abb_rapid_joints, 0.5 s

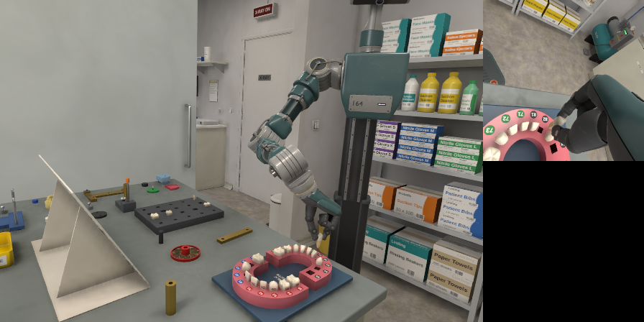R joints 37 24 -40 76 77 -94 -90, 486 -70 111, 0 0 -100, -52 85 0, 1, tips 15 36 124, 16 59 126, 6 45 63, -10 42 56, -22 42 51. Torso joints 906. Base. Camera 1257 -7 459, -92 -34 -21, -36 93 4
MoveAbsJ [36.8,24.2,-40.2,76.3,76.8,-94.4,-90.2], vmax, fine, tool0;
g_MoveTo 1.1;
Set_thumb [15.1,35.6,124.1];
Set_index [15.7,58.7,125.6];
Set_middle [6.5,44.7,62.9];
Set_ring [-10.0,42.0,56.1];
Set_little [-21.7,41.6,50.7];
Set_torso [905.8];
Set_base [0.0,0.0,0.0];

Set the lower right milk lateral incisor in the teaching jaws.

MoveAbsJ [36.2,24.0,-40.4,75.4,76.2,-93.2,-91.2], vmax, fine, tool0;
g_MoveTo 0.0;
Set_thumb [16.1,45.0,121.3];
Set_index [16.9,49.6,122.8];
Set_middle [6.4,44.9,63.2];
Set_ring [-10.5,41.5,56.7];
Set_little [-21.2,41.2,50.9];
